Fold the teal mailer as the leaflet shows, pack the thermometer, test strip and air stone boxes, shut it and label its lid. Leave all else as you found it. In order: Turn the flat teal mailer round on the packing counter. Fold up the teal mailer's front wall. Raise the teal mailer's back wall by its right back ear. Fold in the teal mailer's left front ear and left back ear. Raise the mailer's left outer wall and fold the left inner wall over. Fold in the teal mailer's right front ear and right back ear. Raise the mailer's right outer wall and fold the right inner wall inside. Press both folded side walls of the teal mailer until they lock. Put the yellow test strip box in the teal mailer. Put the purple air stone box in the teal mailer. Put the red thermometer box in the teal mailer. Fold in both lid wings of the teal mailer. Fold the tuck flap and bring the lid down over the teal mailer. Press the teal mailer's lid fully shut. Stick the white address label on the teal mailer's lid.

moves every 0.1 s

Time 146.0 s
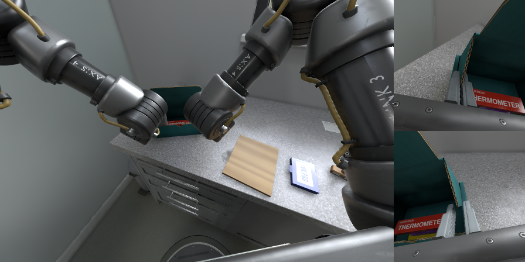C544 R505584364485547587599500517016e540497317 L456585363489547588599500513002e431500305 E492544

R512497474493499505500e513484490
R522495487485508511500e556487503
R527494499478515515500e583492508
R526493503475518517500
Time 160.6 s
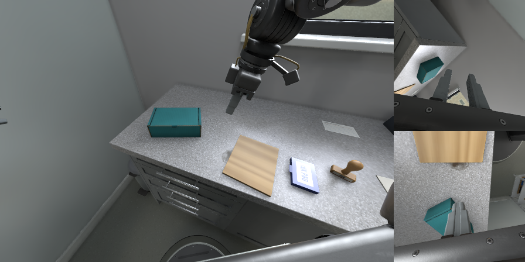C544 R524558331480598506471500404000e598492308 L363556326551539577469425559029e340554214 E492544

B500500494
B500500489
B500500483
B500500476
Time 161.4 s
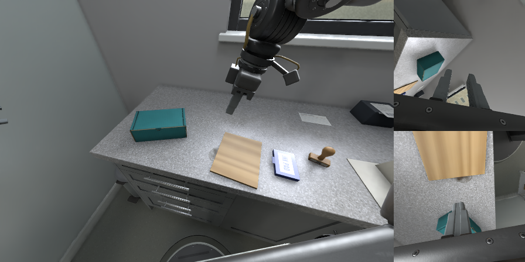C544 R524558331480598506471500404000e598492308 L364556326551539577469425559029e340554214 E492544

R501500500 B500500451
B500500445
B500500441
L501499500 B500500436
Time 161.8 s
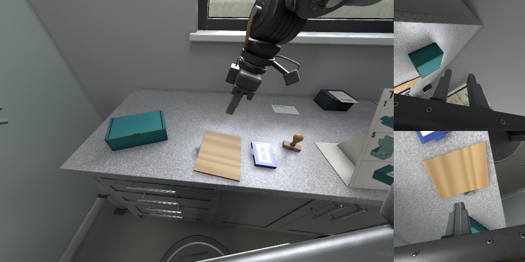C544 R524558331480598506471500404000e598492308 L364556326551539577469425559029e340554214 E492544

R501500499 B500500433
R501500499 B500500428
L501500501 B500500425
B500500422
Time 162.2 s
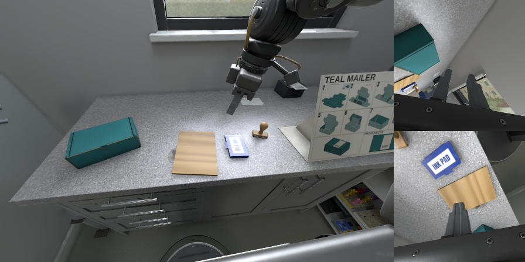C544 R524559331480598506471500404000e598493308 L364556326551539577469425559029e340554214 E492544

B500500420
B500500418
B500500416
B500500415
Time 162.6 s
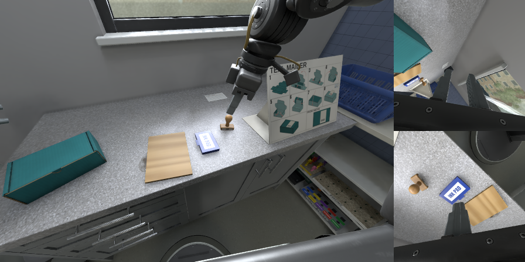C544 R524559331480598506471500404000e598493308 L364556327551539577469425559029e340553215 E492544

B500500414
R501500500500501500500 B500500414
B500500414
B500500413
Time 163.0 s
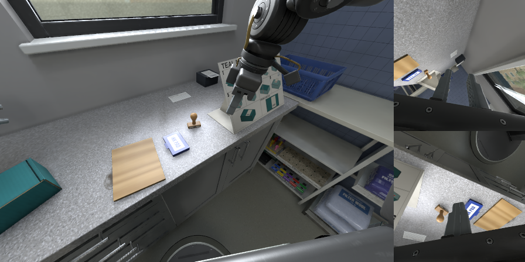C544 R524559331480598506470500405000e598493307 L364556327551539577469425559029e340553215 E492544

B500500414
B500500416
B500500418
B500500420
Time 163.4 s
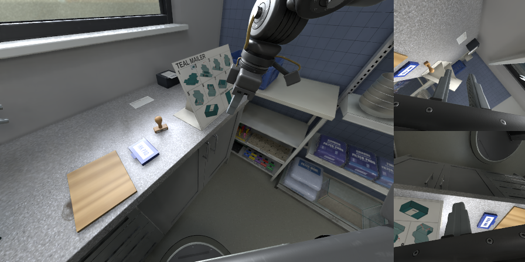C544 R524559331480598506470500405000e601493304 L364556327551539577469425559029e340553220 E492544

B500500423
B500500426
B500500428
B500500432
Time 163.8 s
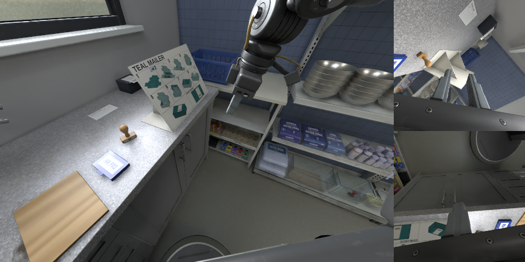C544 R524559331480598506470500405000e598493308 L364556327551539577469425559029e340553215 E492544

L500499499 B500500436
B500500441
B500500444
R499500500 B500500449
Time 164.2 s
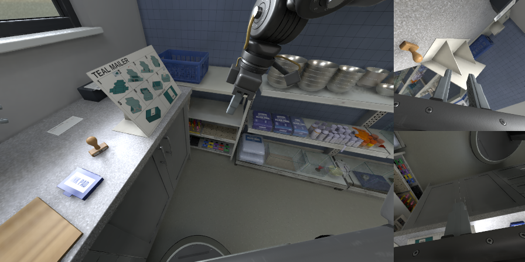C544 R524559331480598506470500405000e600493306 L364556327551539577469425559029e340553218 E492544

L500500499 B500500454
B500500459
R499499499500499500500 L499500499 B500500464
B500500471
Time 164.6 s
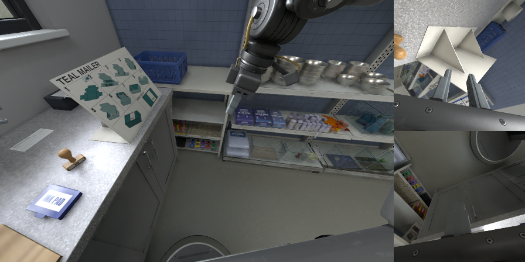C544 R524559331480598506470500405000e598493308 L364556326551539577469425559029e340554214 E492544

L499500499 B500500476
R500500500 B500500482
R499500500 L499500499 B500500488
B500500494
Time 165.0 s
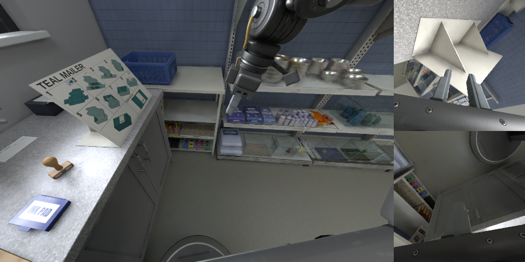C544 R524558331480598506471500404000e598492308 L364556326551539577469425559029e340554214 E492544

hold
R500500500
hold
hold
L495502511500495500500
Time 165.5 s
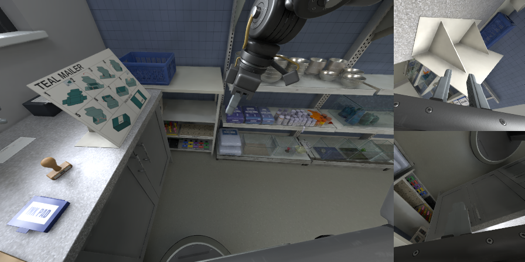C544 R524558331480598506471500404000e598492308 L363556326551539577469425559029e340554214 E492544

L489505524499488501500
L482508538498481501500
L477510548498476501500
L474511554498473501500
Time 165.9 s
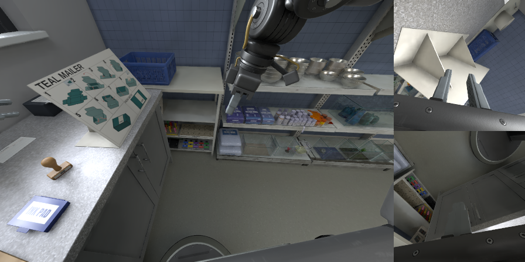C544 R524558331480598506471500404000e598493308 L357559340532541585457426552029e340551221 E492544

L473511554497472502500
L473511554497472502500
L472511554498472502500e506482550
L473511553498471502500
